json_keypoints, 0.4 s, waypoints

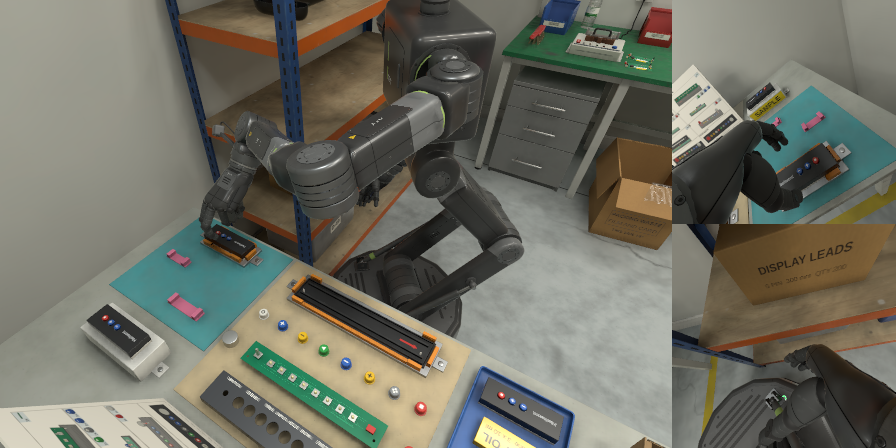R 72 -258 508, 36 66 -66, 42 -75 -51, 96, tips 15 -12 123, 21 106 124, 4 106 125, -13 107 122, -28 104 102. L 497 216 884, 6 1 -100, -67 -74 -5, 66, tips 14 -6 124, 24 -88 125, 6 -87 125, -10 -40 60, -22 -40 53. Base. Camera 315 911 1502, -7 -73 -68, -99 11 -1
{"right": {"points": [28.6, -336.7, 586.8, 47.2, -214.4, 537.2, 96.5, -301.0, 477.8], "thumb": [15.0, -12.1, 123.1], "index": [21.1, 105.7, 124.2], "middle": [4.0, 106.3, 125.3], "ring": [-12.5, 106.7, 121.6], "little": [-28.1, 104.4, 102.2]}, "left": {"points": [489.5, 215.7, 1003.7, 468.2, 184.5, 882.0, 525.9, 248.1, 885.9], "thumb": [14.3, -6.4, 123.9], "index": [24.2, -88.0, 125.2], "middle": [6.3, -86.6, 125.2], "ring": [-9.7, -40.2, 59.9], "little": [-22.1, -40.2, 53.1]}, "base": [0.0, 0.0, 0.000]}

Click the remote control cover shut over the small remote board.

{"right": {"points": [28.3, -336.7, 587.0, 46.9, -214.4, 537.3, 96.1, -301.0, 477.9], "thumb": [14.9, -12.0, 123.1]}, "left": {"points": [416.3, 218.4, 1042.9, 428.5, 186.7, 914.0, 514.7, 250.1, 958.8], "thumb": [15.2, 11.8, 123.1], "index": [24.1, -105.5, 124.4], "middle": [6.3, -106.7, 125.3], "ring": [-9.7, -40.4, 63.2], "little": [-21.4, -38.9, 59.3]}, "base": [-0.1, -0.1, 0.000]}
